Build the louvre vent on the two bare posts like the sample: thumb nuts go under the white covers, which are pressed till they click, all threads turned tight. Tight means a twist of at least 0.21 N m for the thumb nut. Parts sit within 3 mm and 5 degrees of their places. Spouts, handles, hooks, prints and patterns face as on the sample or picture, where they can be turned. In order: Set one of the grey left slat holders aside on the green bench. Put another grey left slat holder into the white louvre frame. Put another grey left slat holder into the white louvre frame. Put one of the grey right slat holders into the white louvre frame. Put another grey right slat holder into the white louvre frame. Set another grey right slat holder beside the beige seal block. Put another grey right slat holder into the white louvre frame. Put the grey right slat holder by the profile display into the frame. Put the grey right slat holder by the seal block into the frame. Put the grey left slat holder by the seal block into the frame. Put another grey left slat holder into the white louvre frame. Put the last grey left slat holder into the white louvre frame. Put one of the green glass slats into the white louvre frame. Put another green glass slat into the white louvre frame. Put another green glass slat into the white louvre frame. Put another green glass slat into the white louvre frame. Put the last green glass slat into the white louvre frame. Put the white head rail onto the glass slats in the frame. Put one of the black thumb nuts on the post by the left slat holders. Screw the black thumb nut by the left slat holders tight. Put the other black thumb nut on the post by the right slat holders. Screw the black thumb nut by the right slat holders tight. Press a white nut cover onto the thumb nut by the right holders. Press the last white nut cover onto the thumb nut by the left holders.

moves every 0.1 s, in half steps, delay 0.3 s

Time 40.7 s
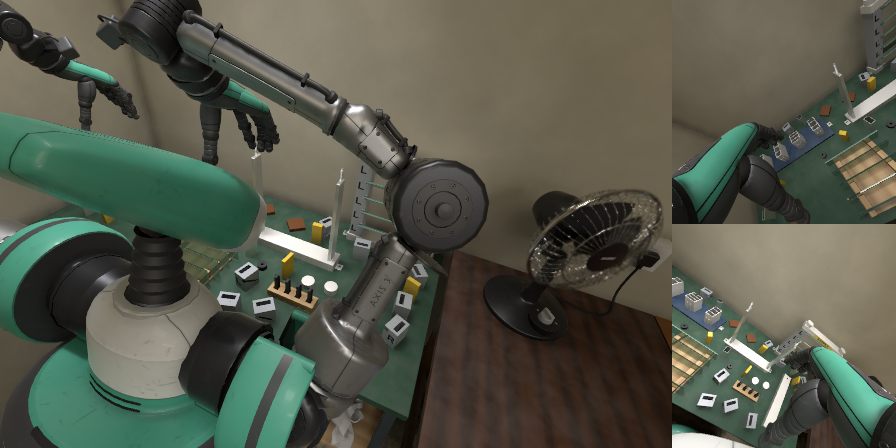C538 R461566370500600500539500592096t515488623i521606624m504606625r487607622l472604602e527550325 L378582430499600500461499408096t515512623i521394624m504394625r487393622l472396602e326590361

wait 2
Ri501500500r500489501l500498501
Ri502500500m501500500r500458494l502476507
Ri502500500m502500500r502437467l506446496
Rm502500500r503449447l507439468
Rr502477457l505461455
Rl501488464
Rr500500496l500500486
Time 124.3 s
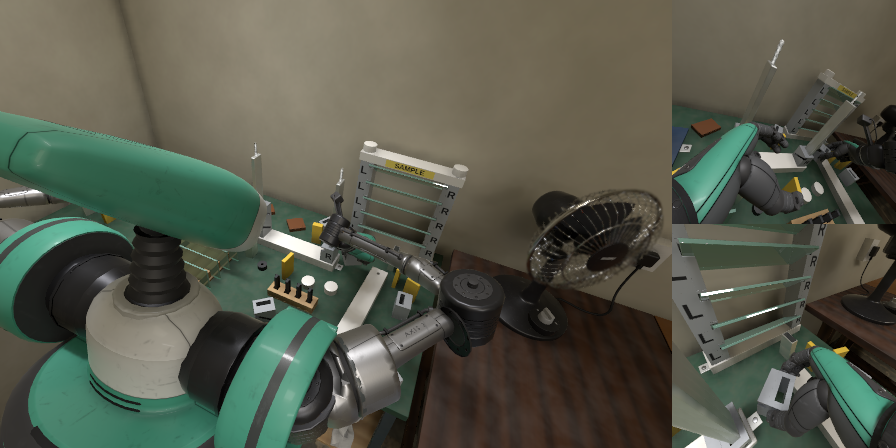C538 R528659423488589545599505516046t515515625i524575625m507575625r490540560l479540554e561603332 L449638426583542464460501408065t515493624i524413625m506413625r490460566l478461559e329606376

R502410506501464498500t504541487r499501498l500501498
R502414506502462499500
R502416506502462499500e506484473
R501416504502462499500r500502499e501482477
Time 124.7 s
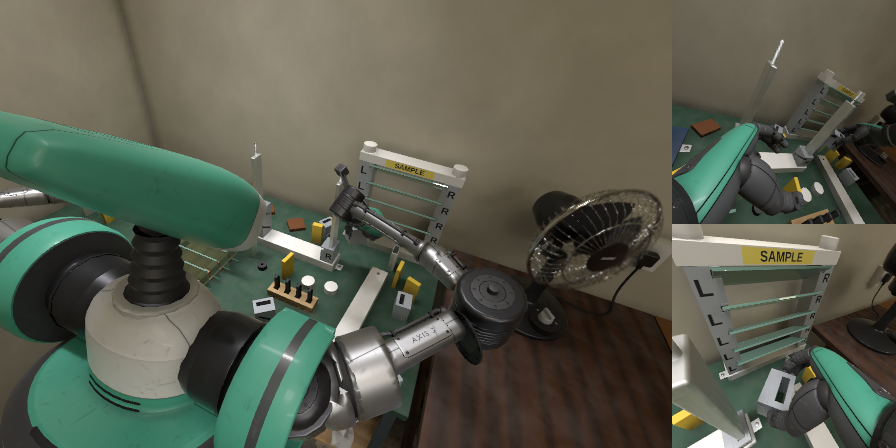C538 R527638424481589542594504534046t515515625i524575625m507575625r490541557l479541552e562596325 L449638426583542464460500408065t515493624i524413625m506413625r490460566l478461559e329606376

R499414504502462499500e499480484
R502418506501462498500
R502416506503462497500
R500418506502462499500
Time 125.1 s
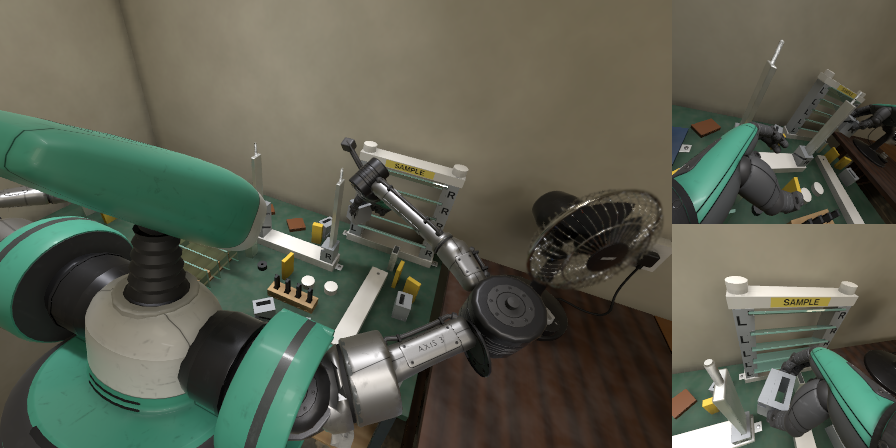C538 R527620425471588536581503558046t515515625i524575625m507575625r490542556l478542551e564593319 L450638426583542464460501408065t515493624i524413625m506413625r490460566l478461559e329606376

R500416506502464499500
R500418506502464499500
R499430504502468499500
R501446504502476499500e489482512
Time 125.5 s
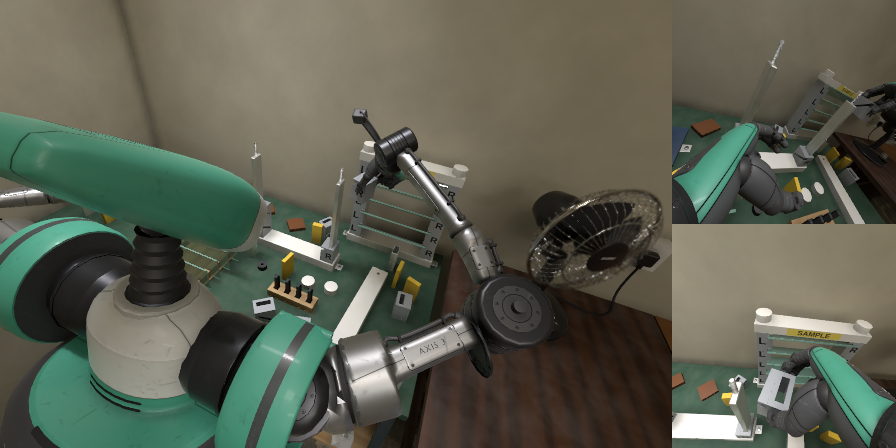C538 R527602426462588528562501579046t515515625i524575625m507575625r490543555l478542551e563590319 L449638426583542464460501408065t515493624i524413625m506413625r490460566l478461559e329606376

R501468502502486499500
hold
hold
hold
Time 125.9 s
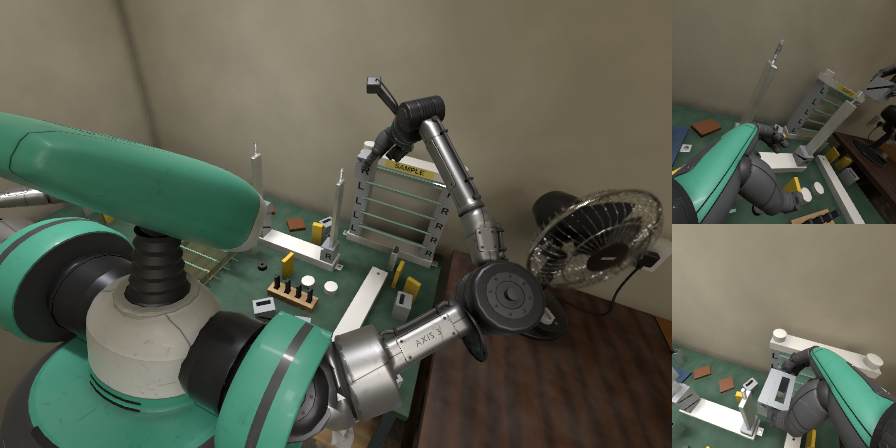C538 R527587426457588519542500591046t515515625i524575625m507575625r490543555l478542551e560586323 L449638426583542464460500408065t515493624i524413625m506413625r490460566l478461559e329606376

R473498513
R443496526498502499500
R426496533497502497500
R430500532497502497500
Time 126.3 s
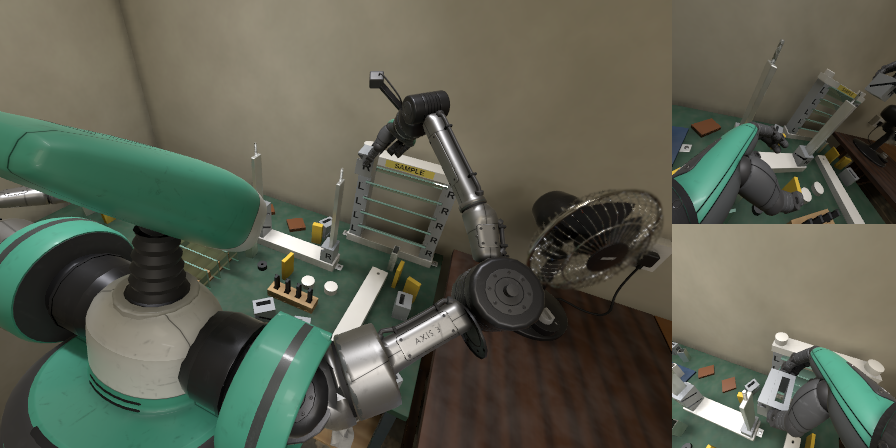C538 R527586426457588519540500592046t515515625i524575625m507575625r490543555l478542551e560586323 L449638426583542464460500408065t515493624i524413625m506413625r490460566l478461559e329606376

R454516520
R481530506
R498544499e510512493
R501550498t505541487e514514485
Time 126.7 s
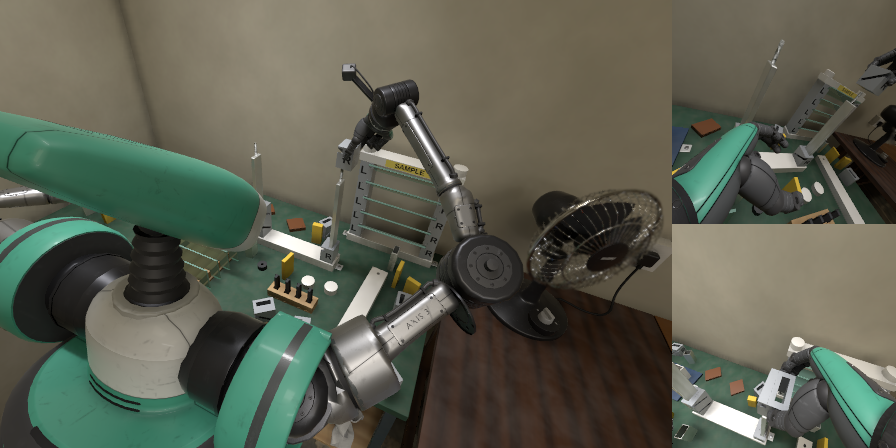C538 R513586433459589517541501591046t515515625i524575625m507575625r490543555l478542551e555582332 L449638426583542464460500408065t515493624i524413625m506413625r490460566l478461559e329606376

R499544498
R498532501
R500522500
R499518498
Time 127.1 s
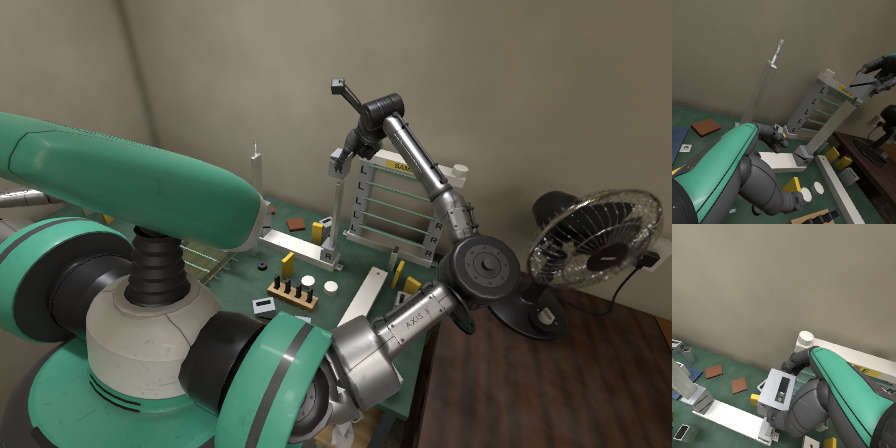C538 R511594434459589517541501591046t515515625i524575625m507575625r490543555l478542551e556585331 L450638426583542464460500408065t515493624i524413625m506413625r490460566l478461559e329606376

R499512498
hold
hold
hold
